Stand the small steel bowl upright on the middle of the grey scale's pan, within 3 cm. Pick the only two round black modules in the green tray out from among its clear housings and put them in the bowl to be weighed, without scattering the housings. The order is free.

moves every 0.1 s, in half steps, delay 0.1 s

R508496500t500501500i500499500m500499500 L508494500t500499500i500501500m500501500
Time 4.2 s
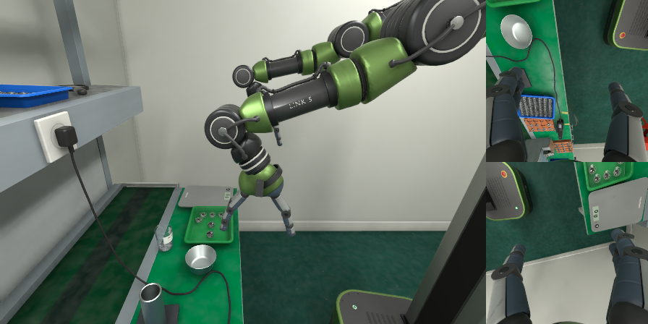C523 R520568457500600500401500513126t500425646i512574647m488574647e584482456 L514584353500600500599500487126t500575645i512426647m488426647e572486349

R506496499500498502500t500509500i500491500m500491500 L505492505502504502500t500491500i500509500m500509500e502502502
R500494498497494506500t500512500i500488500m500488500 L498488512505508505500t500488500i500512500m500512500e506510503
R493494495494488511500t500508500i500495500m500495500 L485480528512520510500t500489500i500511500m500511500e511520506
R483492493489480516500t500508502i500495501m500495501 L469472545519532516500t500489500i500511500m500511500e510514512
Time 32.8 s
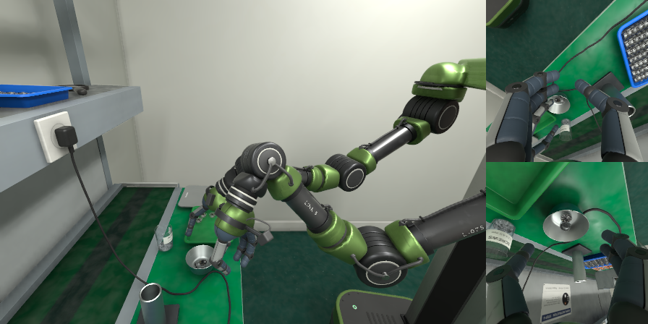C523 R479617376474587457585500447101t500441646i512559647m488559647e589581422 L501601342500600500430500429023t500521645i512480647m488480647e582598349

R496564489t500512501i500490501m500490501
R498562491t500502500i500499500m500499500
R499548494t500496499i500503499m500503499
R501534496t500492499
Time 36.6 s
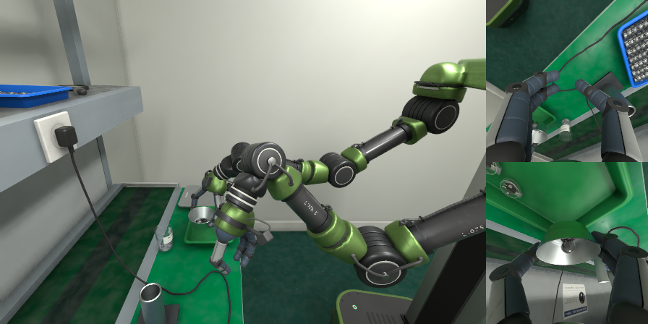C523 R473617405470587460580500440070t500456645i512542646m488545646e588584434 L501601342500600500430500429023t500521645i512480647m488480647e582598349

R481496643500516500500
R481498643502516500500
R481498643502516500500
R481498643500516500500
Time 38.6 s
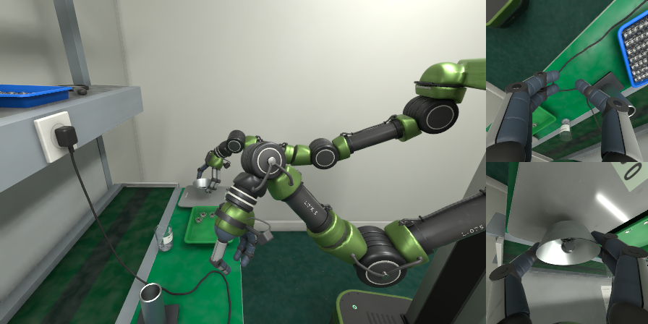C523 R464622462463587466568500426070t500456645i512542646m488545646e583580460 L501601343500600500430500429023t500521645i512480647m488480647e582598349

hold
R502496498
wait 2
R504502499
R504506501
R502516500
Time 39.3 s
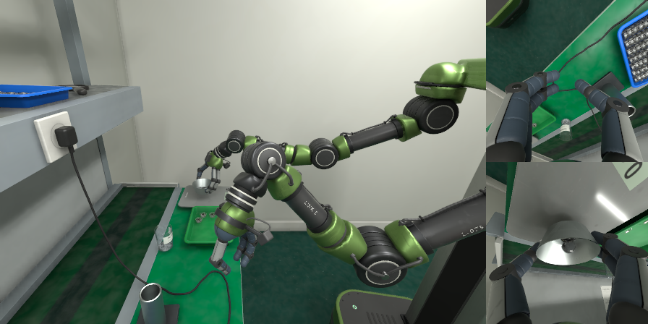C523 R464622462463587466568501426070t500456645i512542646m488545646e583579460 L501601342500600500430500429023t500521645i512480647m488480647e582598349

R502522500
R502522500
R502520500
hold
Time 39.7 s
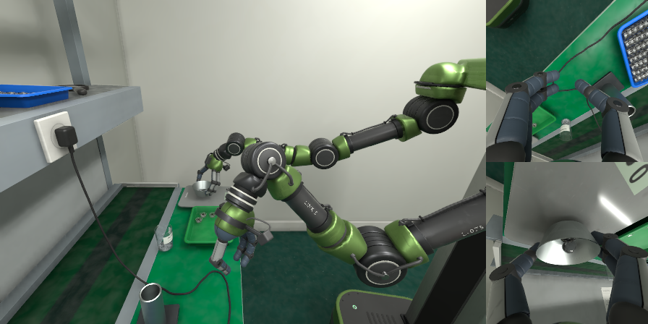C523 R463626462463587466568500426070t500456645i512542646m488545646e583579460 L501601343500600500430500429023t500521645i512480647m488480647e582598349

hold
hold
hold
R504498501500500498500t500507500i500495500m500492500
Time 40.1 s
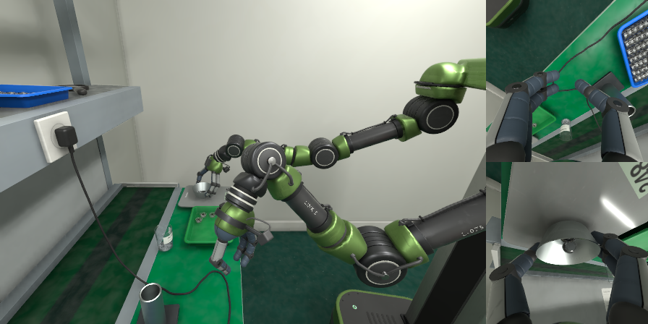C523 R463627462463587466568500426070t500456645i512542646m488545646e583579460 L501601343500600500430500429023t500521645i512480647m488480647e582598349

Rt500502500i500498500m500497500
Rt500499500i500501500m500501500
Rt500498500i500502500m500502500
R504498499t500497500i500504500m500504500
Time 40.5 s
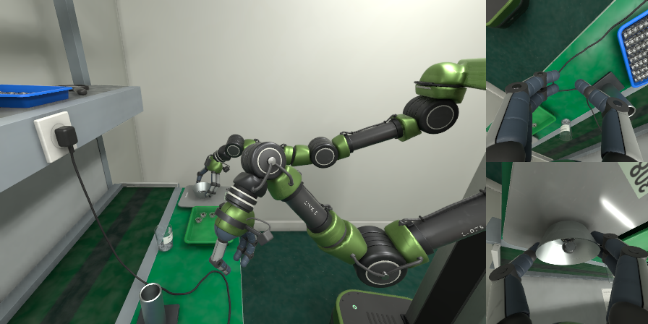C523 R463627462463587467568500426072t500455645i512542646m488546646e582578460 L501601343500600500430500429023t500521645i512480647m488480647e582598349

Rt500496500i500505500m500504500
Rt500489500i500512500m500510500
Rm500507500
Rt500493500
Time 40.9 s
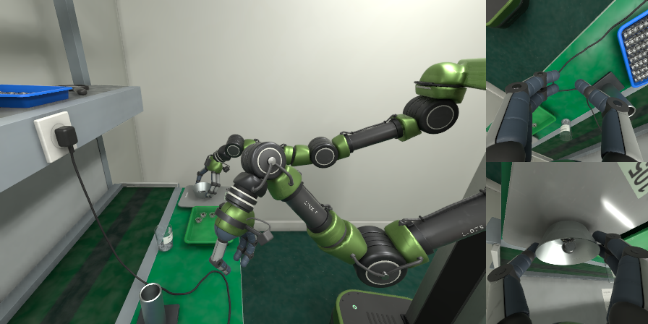C523 R463627462464587467568500426082t500450645i512548646m488551646e582578460 L501601343500600500430500429023t500521645i512480647m488480647e582598349

hold
R504496501
R504486501
R506472501
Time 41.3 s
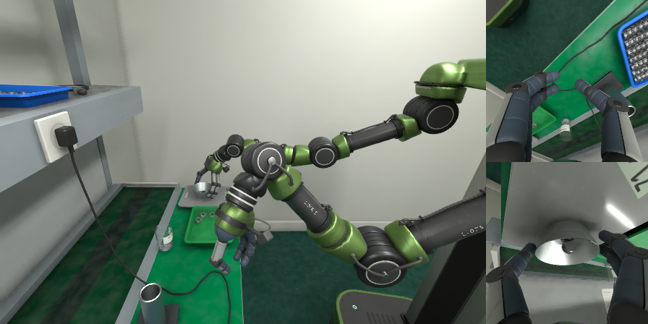C523 R463627462464587467568500426095t500443645i512555646m488555646e582578460 L501601343500600500430500429023t500521645i512480647m488480647e582598349

R507446503
R509422506
R513398508
R518382514
